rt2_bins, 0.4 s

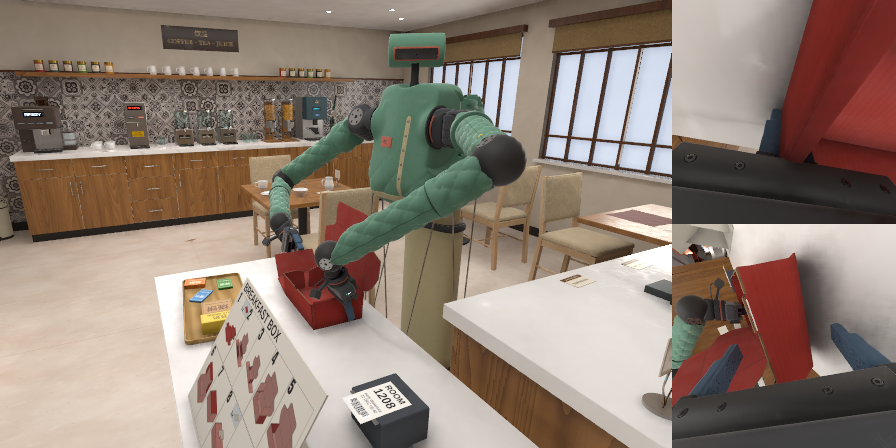R 566 -78 927, 23 88 -41, -10 -40 -91, 110. L 625 267 872, -30 8 -95, -25 -97 0, 9. Base. Camera 1375 1091 1499, -62 -73 -29, -76 65 0

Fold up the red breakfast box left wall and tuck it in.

0 137 160 131 153 123 128 0 128 128 128 128 128 128 238 128 128 128
